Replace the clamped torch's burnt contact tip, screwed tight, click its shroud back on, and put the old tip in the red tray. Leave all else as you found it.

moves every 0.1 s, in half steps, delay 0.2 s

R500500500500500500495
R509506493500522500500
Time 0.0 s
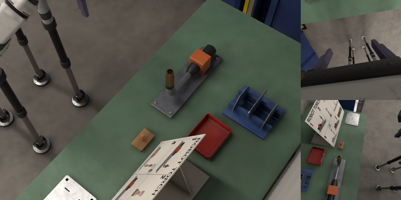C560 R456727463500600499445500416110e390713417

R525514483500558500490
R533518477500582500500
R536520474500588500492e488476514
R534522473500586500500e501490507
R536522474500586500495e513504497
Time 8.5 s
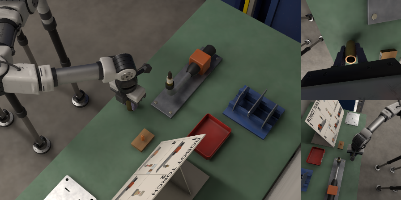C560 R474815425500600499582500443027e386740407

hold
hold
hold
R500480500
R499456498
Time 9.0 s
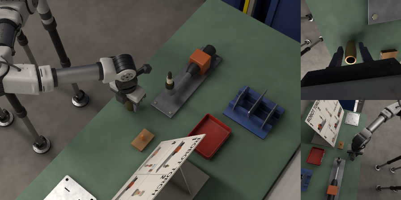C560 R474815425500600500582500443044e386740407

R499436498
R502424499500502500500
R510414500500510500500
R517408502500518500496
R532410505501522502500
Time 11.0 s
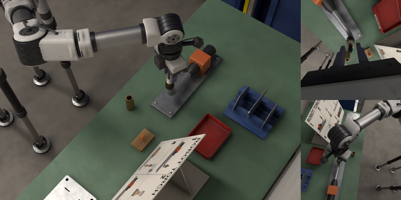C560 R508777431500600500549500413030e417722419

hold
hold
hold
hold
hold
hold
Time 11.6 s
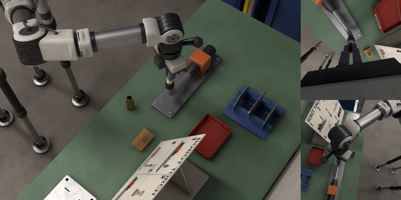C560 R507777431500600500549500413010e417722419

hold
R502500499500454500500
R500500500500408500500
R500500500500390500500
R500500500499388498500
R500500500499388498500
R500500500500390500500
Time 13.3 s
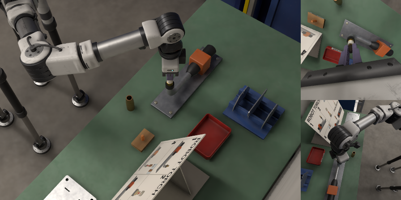C560 R507777431500600500490500599010e419735415

R500498500500390497500e499500498
R500500500502390499500
R500498500500390500500
R500498500499390498500
R500498500499390498500
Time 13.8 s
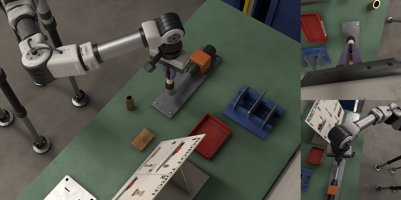C560 R507777431500600500409500542010e419737415

R500498500500390500500e497484502
R500498500500390500500
R500498500499390498500
R500498500500390500500
R500498500500390500500
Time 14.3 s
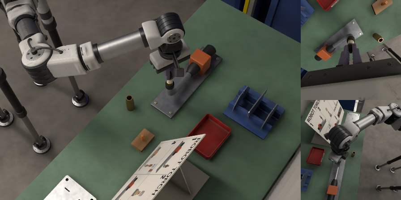C560 R507777431500600500418500443010e419737415

R500498500500388497500
R500498500500396497514
R500498500500436500512
R500498500500478500500
hold
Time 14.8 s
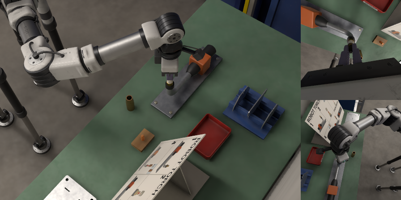C560 R507777431500600500502500400010e420740414

hold
hold
hold
hold
R501502502500546500500
R501502502500592500500
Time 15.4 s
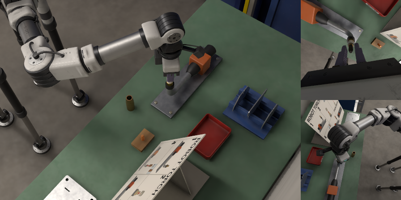C560 R507777431500600500506500400022e420740415

R500500500500608500500
R500498500500610500500
R500500500500610500500
R500500500503610500500
R500500500503610500500
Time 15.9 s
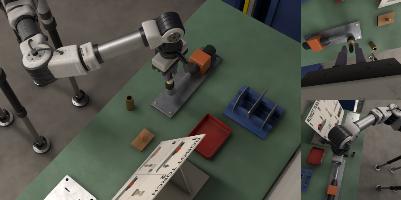C560 R508777431500600500428500430022e419738415

R500500500500610500500
R500500500500610500500
R500500500500608500500
R500500500501608502500
R500500500501610502500
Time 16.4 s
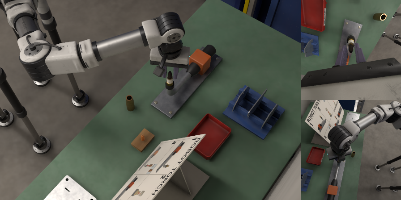C560 R508777431500600500404500526022e418734415

R500500500500610500500
R500500500500610500500
R500500500500610500500
R500500500500610500500
R500500500501610502500
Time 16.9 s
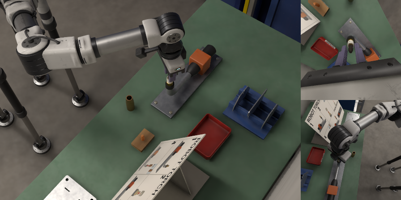C560 R508777431500600500473500596022e418729417

R500500500501610502500e500494503
R500500500500608500500
R500500500500608500500e498494501
R500498500500610500500e503508498
R500502500501610502500
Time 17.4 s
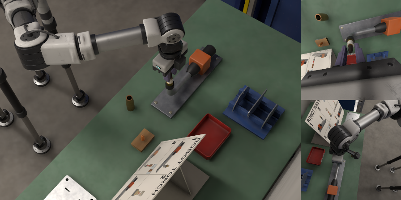C560 R508777431500600500569500572022e417725418

R500502500501610502500e500494503
R500498500498602501500e502506499
R500500500500564500500
R500502500500522500500
R500500500
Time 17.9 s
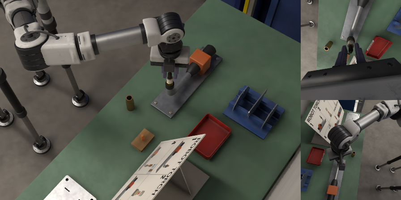C560 R508777431500600500599500484022e417726418

R500498500500500500478
hold
R500500500
hold
hold
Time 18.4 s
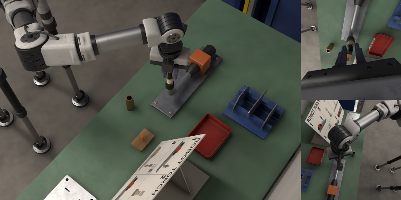C560 R508777431500600500598500479017e417726418

hold
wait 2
R501500502500454500500
R501500502500408500500
R501500502499390498500
R501500502499390498500
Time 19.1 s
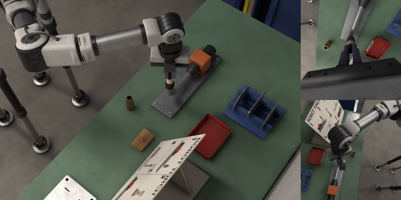C560 R508777431499600500600501503010e417727417

R501500502502390499500
R501500502502390499500
R501500502500388497500
R501500502500388497500
R501500502502390499500
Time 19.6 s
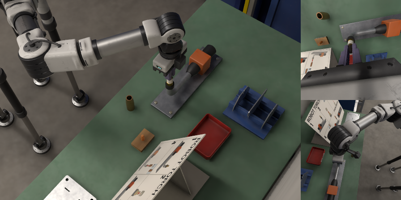C560 R507777431499600500549501587010e418732416

R501500502502390499500
R501500502500390497500
R501500502500390497500
R501500502502390499500
R501500502502390499500e500498500
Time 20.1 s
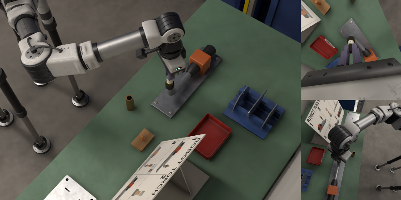C560 R507777431500600499450500586010e419736415

R501500502502390499500
R501500502502390499500
R501500502502390499500
R501500502500390497500e500498500
R500500503500390497500e493484501
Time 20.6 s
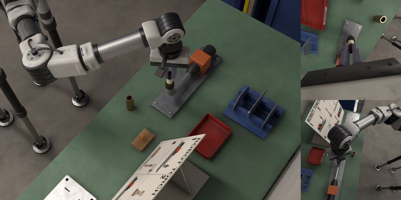C560 R507777431500600500400500501010e419737415

R500500503500390500500
R501500502500390500500
R501500502502390499500
R501500502502390499500
R500500503500398497514
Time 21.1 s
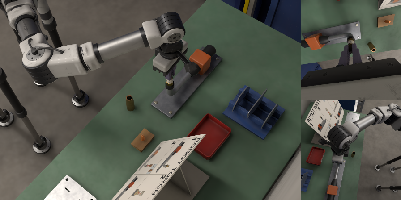C560 R508777431499600500449499414010e419737415

R501500502502436499512
hold
R500500500500496500500
hold
hold
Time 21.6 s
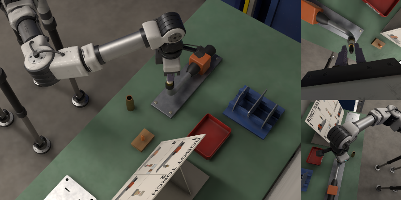C560 R508777432499600500506500400022e420740415

hold
R498500501500548500500
R497500500500594500500
R499498498500608500500
R499500498502608499500
R500500500503610500500
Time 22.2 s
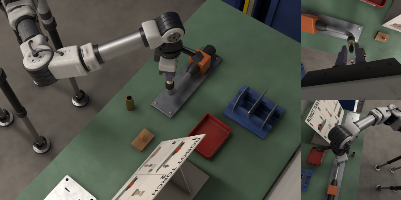C560 R507777432500600500472500404022e419738415

R500500500501610502500
R502500499500610500500
R500500500500610500500
R500500500500610500500
R500500500501610502500
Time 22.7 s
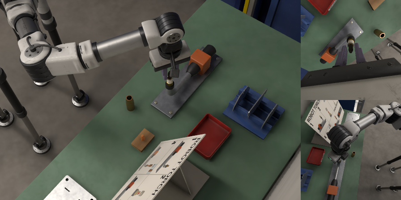C560 R507777431500600500403500475022e418735415

R500500500501610502500
R500498500500608500500
R500500500500608500500
R500500500500610500500
R500500500500610500500
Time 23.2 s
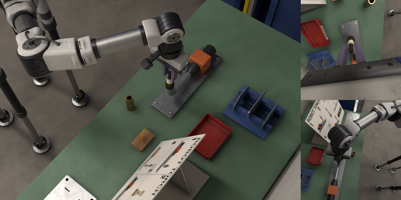C560 R507777431500600500429500570022e418730416

R500500500500610500500
R500500500500610500500e500500500
R500498500501610502500
R500500500501610502500e500494503
R500500500500610500500e500500500
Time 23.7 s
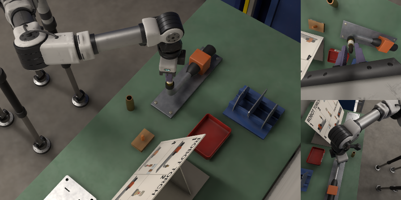C560 R507777431500600499525500597022e417725418

R500500500500608500500
R500500500500608500500e501496502
R500498500500610500500e503508498
R500500500501602502500
R500500500501564502500
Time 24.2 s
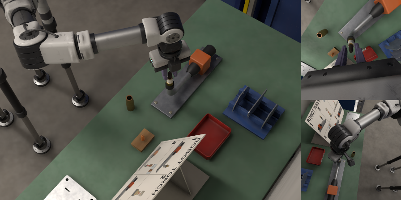C560 R507777431500600500596500529022e417724418

R501500502500524500500
hold
R500502500500498500478
hold
hold
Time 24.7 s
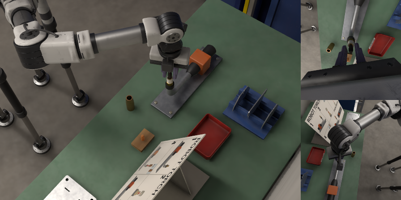C560 R508777431500600500598500479022e417724418

hold
hold
hold
hold
hold
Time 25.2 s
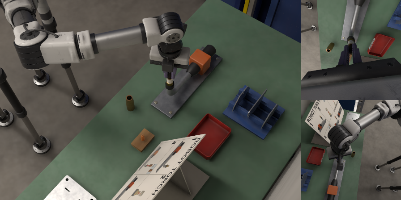C560 R508777431500600500598500480010e417724418

R499500498500454500500
R499498498500408500500
R499498498499392498500
R500498500499392498500
R500498500499392498500
R500498500499390498500
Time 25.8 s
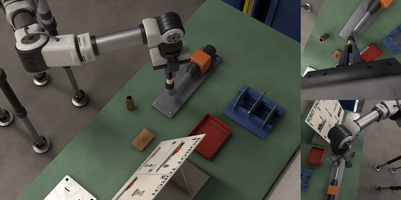C560 R507777431500600500594500534010e417727417

R500498500499390498500
R500498500500390497500
R500498500500390497500
R500498500500390497500
R500498500500390497500
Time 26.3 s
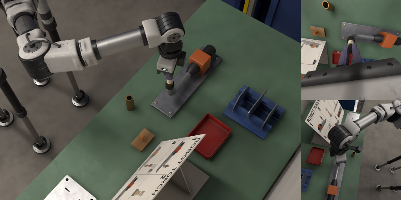C560 R507777431500600500519500598010e418732416

R500498500499390498500
R500498500500390500500
R498498501502390499500
R498498501502390499500e497494500
R498498501500392500500
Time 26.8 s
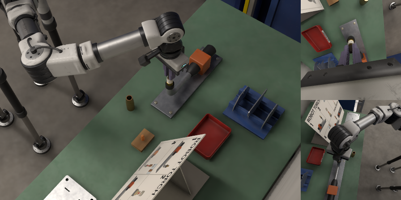C560 R507777431500600500425500566010e419737415

R498498501499392498500
R498498501500390500500
R498498501500390500500e498494501
R498498501500390500500e494484502
R498498501500390500500
